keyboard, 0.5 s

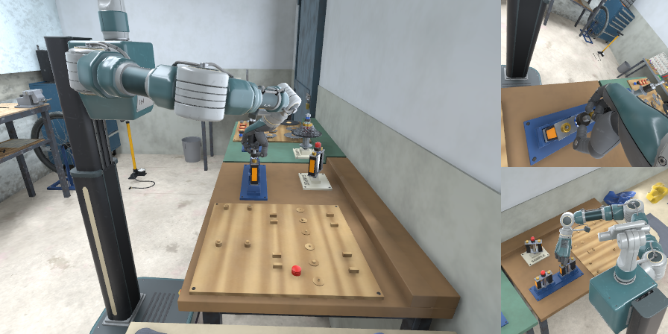R 15 324 880, 0 100 1, -67 -1 74, 14, tips 17 26 107, 17 68 107, 7 43 74, -10 40 66, -22 39 60. Base. Camera 440, 0 38 92, 100 -1 0

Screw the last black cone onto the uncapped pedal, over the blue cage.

> d2 f1 e5 x7 thumb 1 6 -1 index 1 -5 0
